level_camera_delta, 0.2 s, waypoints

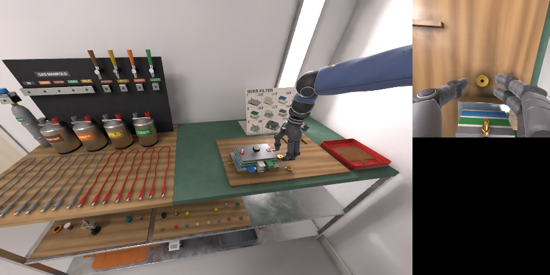R 391 486 533, 0 100 0, 13 0 -99, 54, tips 0 -39 176, 15 38 178, -15 37 178. Base. Camera 541, 0 59 81, 100 0 0

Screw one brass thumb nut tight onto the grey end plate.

R501515499500500500477t500512501i500487500m500488501 B500500500
